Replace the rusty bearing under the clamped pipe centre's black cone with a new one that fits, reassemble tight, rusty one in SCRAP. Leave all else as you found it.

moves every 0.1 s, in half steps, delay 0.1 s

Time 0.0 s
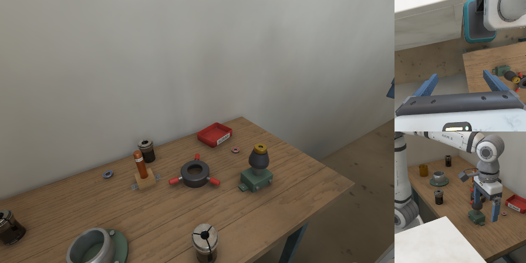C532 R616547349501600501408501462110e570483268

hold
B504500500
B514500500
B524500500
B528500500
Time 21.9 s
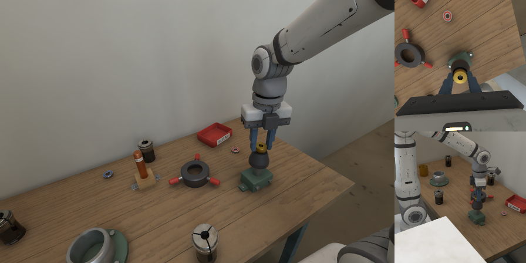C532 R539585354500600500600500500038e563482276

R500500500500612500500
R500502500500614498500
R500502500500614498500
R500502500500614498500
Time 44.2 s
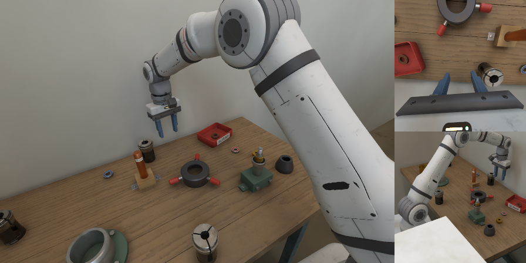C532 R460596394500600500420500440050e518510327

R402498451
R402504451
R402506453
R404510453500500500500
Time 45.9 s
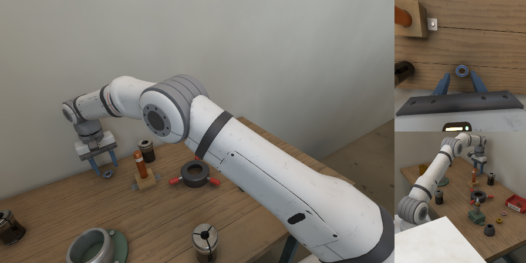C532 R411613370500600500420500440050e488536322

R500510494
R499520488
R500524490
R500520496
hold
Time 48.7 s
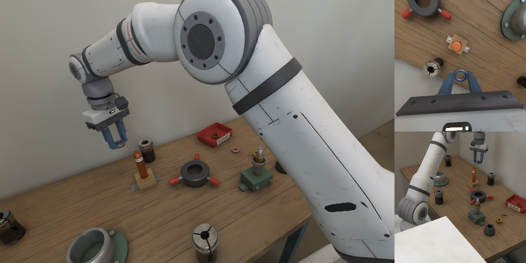C532 R437581365500600500458500409033e512505312

R599462487500468500500
R601470487500468498500
R606474489500468498500
R606480489500468498500
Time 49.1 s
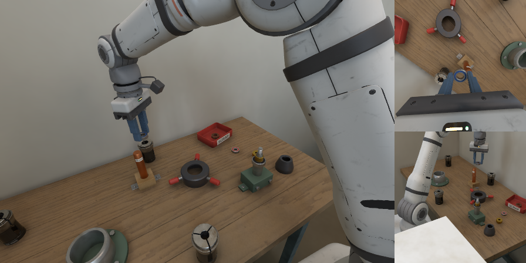C532 R459574363500600500480500402033e528494305

R605482487500468500500
R605486487500466500500
R605490487500466500500
R607494487500468498500
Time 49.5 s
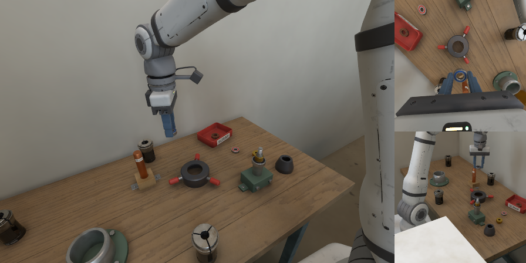C532 R481571360499600500504500400033e543487296

R607496487500468498500
R605500487500468500500
R605502487500468500500
R605506487500468498500
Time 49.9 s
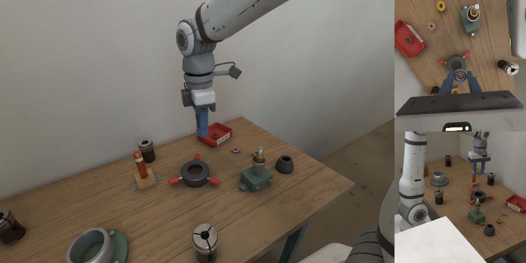C532 R504571357499600500528500404033e556483286

R606510489500468498500
R606514489500468500500
R604518489500468500500
R596526489500468498500
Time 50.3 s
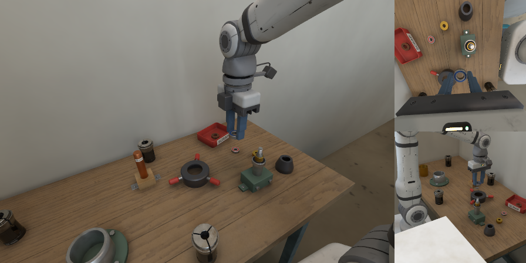C532 R526574355499600500549501413033e563482276

R582532490500472498500
R554532493500480498500
R528528497500488500500
R508518500
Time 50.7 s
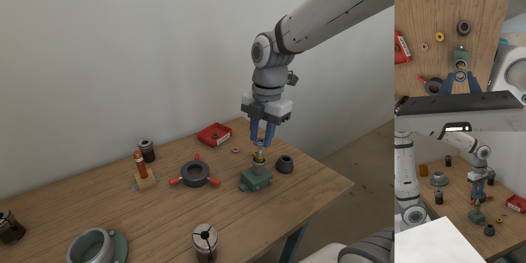C532 R538581353500600500562500422033e564482274

hold
R500500500
hold
R500502502
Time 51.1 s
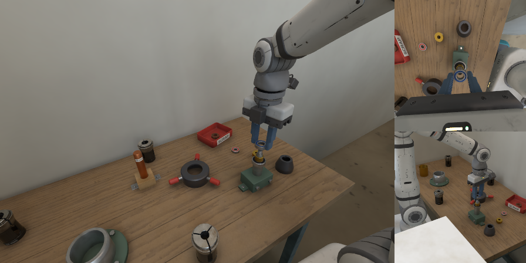C532 R539582353500600500563500422033e564482274

R500512500
R500526500
R500530500
R500528500500498498500
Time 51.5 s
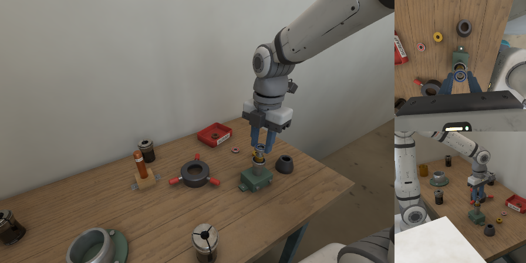C532 R539586354500600500562500422033e563482276

R500520500500484498500
R500514500500470500500
R500510500500462502500
R500512500500460502500
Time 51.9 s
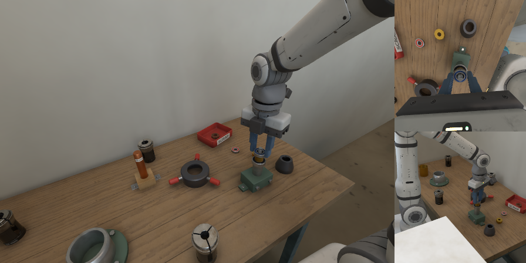C532 R539589354500600500575500434033e563482278

R500514500500460500500
R500516500500460500500
R500516500500458500500
R500516500500458500500
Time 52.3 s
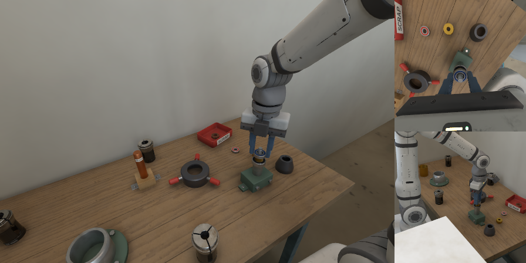C532 R539590354500600501591500459034e562482279

R500516498498458500500
R500514498498458500500
R500514498498460500500
R500512500500462500500
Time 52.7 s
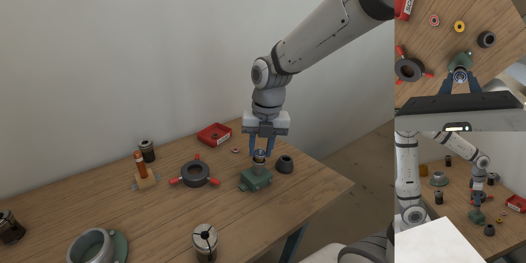C532 R539591354500600500599500486034e562483279

R500512500500474500500
hold
hold
R502504498498498500515
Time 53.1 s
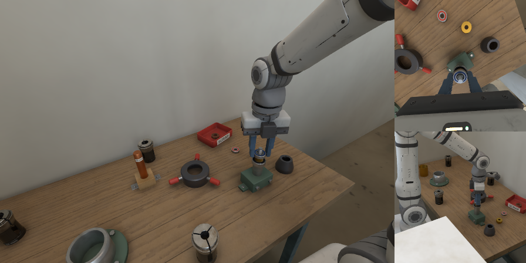C532 R539591354500600501600500497034e562483279

R502500498
R500498500
R500492500
R500476500
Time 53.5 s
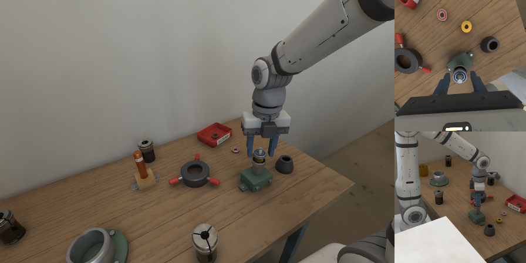C532 R539591354500600500600500498049e562483279

R502458500500500500524
R506446504500504500500
R516448509500508500500
R539468522500512500500
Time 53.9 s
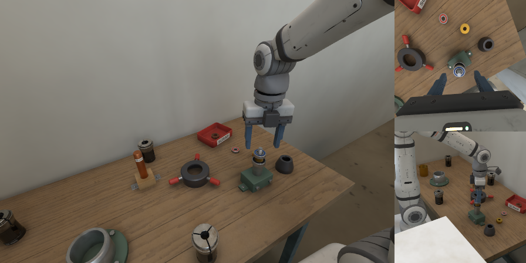C532 R540581354500600500600500495073e564482274

R562492531500514500500
R576520538500516500500
R578540538500518498500
R574560536500520498500
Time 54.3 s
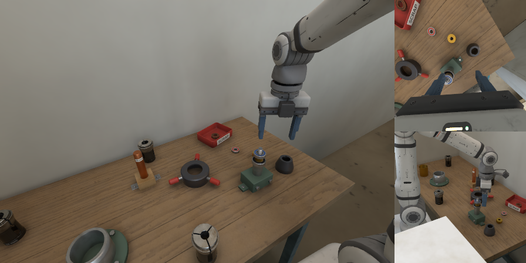C532 R555583362500600500599500483073e563483280

R564572533500520498500
R549578524502518500500
R533576514502514500500
R516560505500510498500
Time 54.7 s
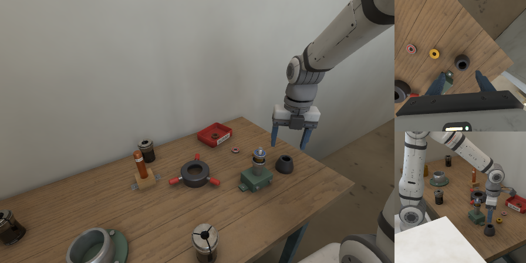C532 R566599367499600500596501471073e564484293

R504540502500506498500
R500520500
hold
hold
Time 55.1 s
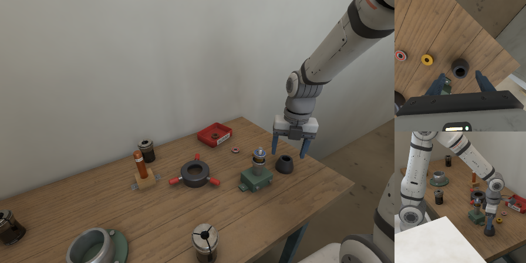C532 R566604367500600500595500468073e564485297

hold
R500520500
R500540500
R500550500
R500548498
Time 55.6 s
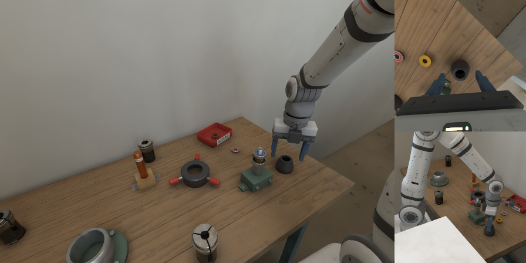C532 R566610367500600500595500468073e565486302

R500542498
R500534500
R500520500
hold
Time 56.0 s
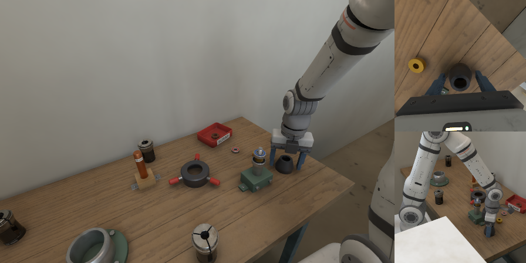C532 R566618367500600500595500468073e565488308

hold
R500498500500500500460
R500500500500500500460
R500500500500500500460
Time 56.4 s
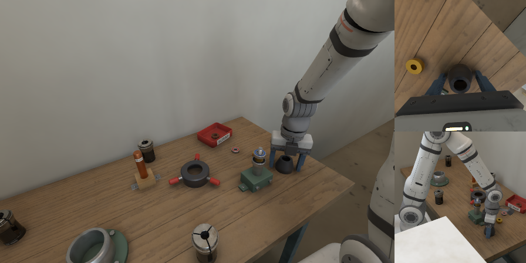C532 R566618367500600500595500468067e565488308

R500500500500500500460
R500500500500500500460
R500500500500500500490
R500500500500500500490
R500500500500500500490
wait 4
R500476500500498500500
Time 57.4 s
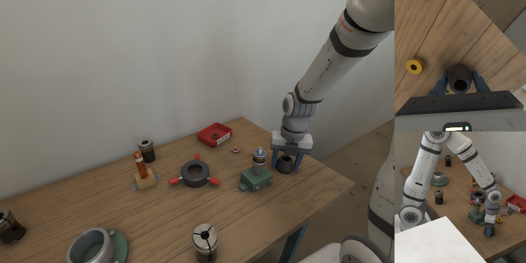C532 R566618367500600500595500468057e565488308

R498450500500496500500
R496420498500490500500
R492404496500486500500
R482396493500484500500
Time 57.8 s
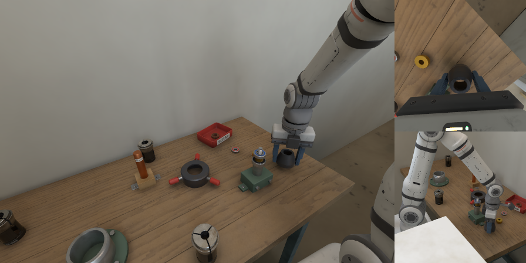C532 R566607367500600500596500473057e564485296

R473398487500482500500
R461404482500482500500
R449414474500484500500
R434430467500484500500
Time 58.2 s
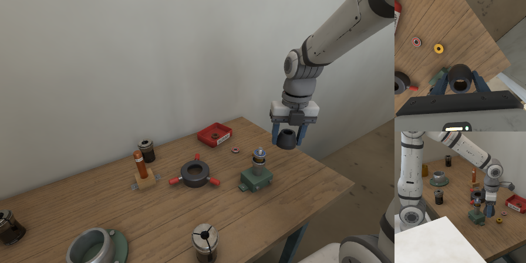C532 R559586364501600500599499485057e563483280

R422448464500484502500
R420478462498484502500
R426506464498486500500
R451524476498490500500
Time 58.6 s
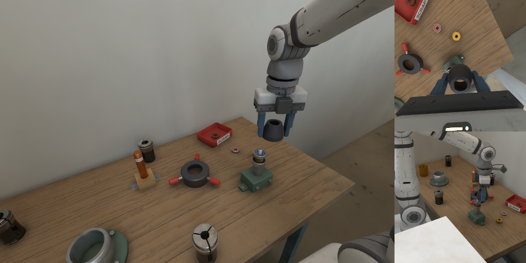C532 R543578356501600500600499497057e564482273

R477526489500494502500
R494518496
hold
R500500500
